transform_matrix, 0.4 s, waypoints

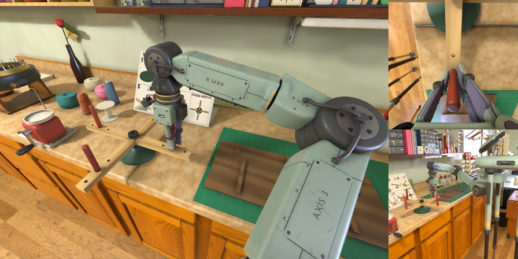R 570 242 103, 0 0 -100, 100 1 0, 17. Base. Camera 236 33 446, 74 30 -61, 38 -93 0
matrix: -0.009 1.000 -0.002 0.570 1.000 0.009 0.001 0.242 0.001 -0.002 -1.000 0.103; gripper: 0.017
base: 0.000 0.000 0.000

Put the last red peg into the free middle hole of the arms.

matrix: -0.009 1.000 -0.001 0.570 1.000 0.009 0.001 0.242 0.001 -0.001 -1.000 0.103; gripper: 0.040
